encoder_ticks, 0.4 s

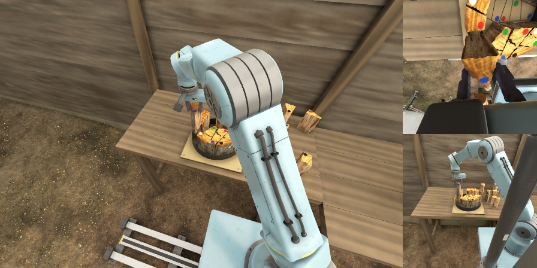R joints -51 37 -14 81 -11 74 6, 485 389 258, 0 0 -100, 16 -99 0, 39. Torso joints 532. Base. Camera 13 205 733, 59 17 -79, 27 -96 0
1468,2468,1890,2975,1919,2887,2117,39,532,0,0,2048

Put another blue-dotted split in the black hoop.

1471,2480,1895,2992,1932,2851,2121,29,532,0,0,2048
